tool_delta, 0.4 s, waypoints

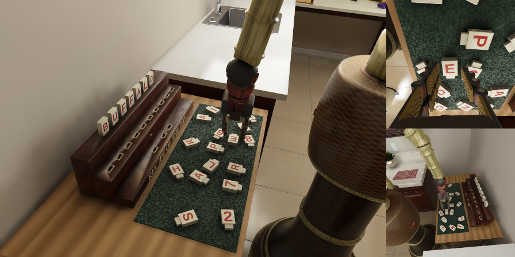R 169 587 777, 9 95 31, -97 0 26, 42. Camera 645, 3 60 80, 100 -5 0

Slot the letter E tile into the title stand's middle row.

R501499504500499499500
